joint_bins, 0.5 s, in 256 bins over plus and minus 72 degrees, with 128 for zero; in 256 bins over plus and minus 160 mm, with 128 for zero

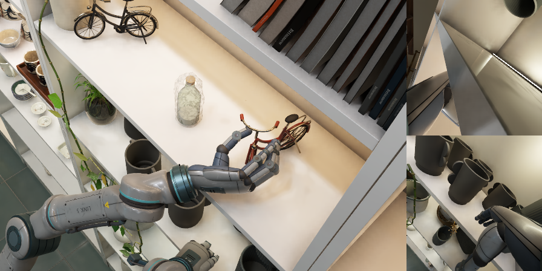R joints 159 52 71 117 77 106 -153, 409 -123 40, 0 0 -100, 100 0 0, 93, tips 15 -10 122, 21 103 119, 4 105 123, -13 105 119, -28 101 98. L joints 144 -5 103 40 -92 -40 -52, 534 -165 460, 95 -1 31, 3 100 -4, 41, tips 15 -19 122, 21 -75 123, 4 -76 123, -13 -76 119, -28 -78 107. Torso joints 842. Camera 95 -308 1098, 50 29 -82, 58 -81 7

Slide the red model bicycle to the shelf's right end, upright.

128 128 128 128 128 128 128 255 128 128 128 128 128 128 128 128 128 128 128 128 128 128 128 136 133 124 141 127 122 144 143 128 130 128 128 127 128 128 126 128 128 126 128 128 126 128 128
